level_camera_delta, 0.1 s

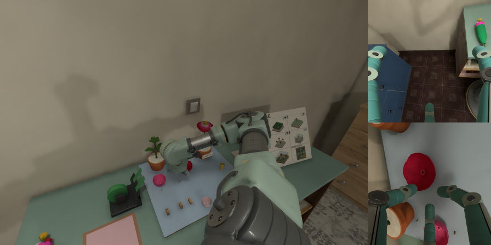R -18 591 561, 9 87 49, -20 49 -85, 36, tips 0 -32 147, 20 11 147, -20 12 147. L -484 266 -315, -52 64 57, 60 -19 77, 142, tips 0 82 147, 71 -41 147, -71 -41 147. Base. Head -61 31. Camera 668, 0 51 86, 100 0 0

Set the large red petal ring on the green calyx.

R506514500500501497489t500508500i496498499m505498499 L501500500
